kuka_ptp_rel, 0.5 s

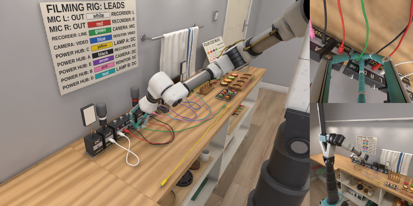R joints 48 30 -88 98 20 -70 -8, 616 -69 44, 51 -1 -86, 2 100 0, 2, tips 0 -14 197, 5 1 200, -1 2 199. Torso joints 465. Base. Camera 48 555 600, 52 -72 -46, -81 -59 0

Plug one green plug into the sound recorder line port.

PTP_REL {A1 0.07, A2 -0.14, A3 0.06, A4 -0.42, A5 0.13, A6 0.22, A7 -0.19}
GRIP(38.6)
SET_thumb({thumb_x 0.0, thumb_y -8.0, thumb_z 4.0})
SET_index({index_x 8.6, index_y 5.4, index_z 8.2})
SET_middle({middle_x -8.6, middle_y 5.8, middle_z 8.3})
